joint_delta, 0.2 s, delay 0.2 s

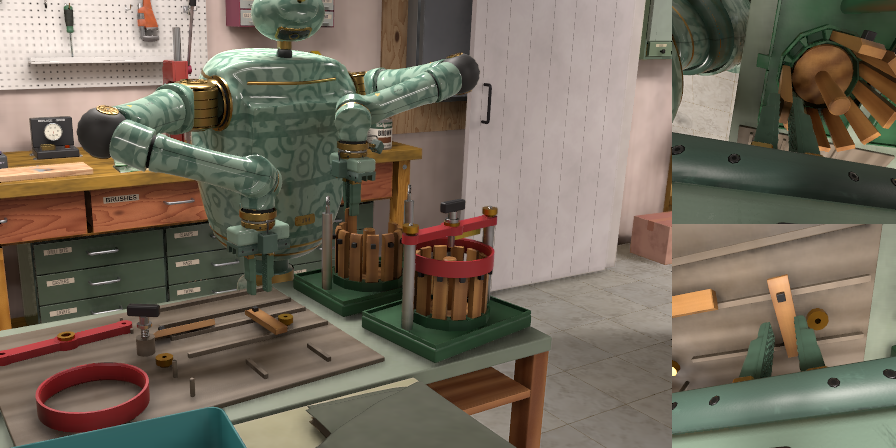R joints 93 65 -105 119 -128 89 -146, 404 -301 87, 1 -1 -100, 7 100 -1, 23. L joints 112 12 -105 122 121 -86 37, 316 5 175, -1 0 -100, 100 -10 -1, 11. Torso joints 319. Base. Camera 1511 -1031 570, -74 62 -26, 64 77 1

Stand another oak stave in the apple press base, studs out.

R453492491487485456528500 L487501493496488504495489 B500500500
